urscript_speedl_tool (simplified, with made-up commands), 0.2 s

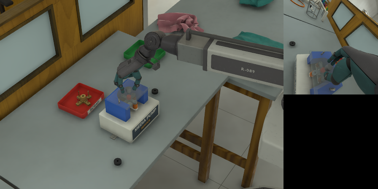R -74 1157 1308, 0 100 0, -98 0 -18, 31, tips 15 24 122, 24 71 123, 6 70 123, -8 29 73, -18 31 65. Base. Camera 1337, -1 67 74, 100 2 0

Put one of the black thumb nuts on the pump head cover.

speedl(in_tool([0.000, 0.000, 0.000, 0.00, 0.00, 0.00]), a=5)
rq_move(161)
set_thumb([0.000, -0.010, 0.000])
set_index([0.000, 0.008, 0.000])
set_middle([0.000, 0.007, 0.000])
set_ring([0.001, 0.004, 0.020])
set_little([0.000, 0.000, 0.000])
set_base([0.000, 0.000, 0.00])
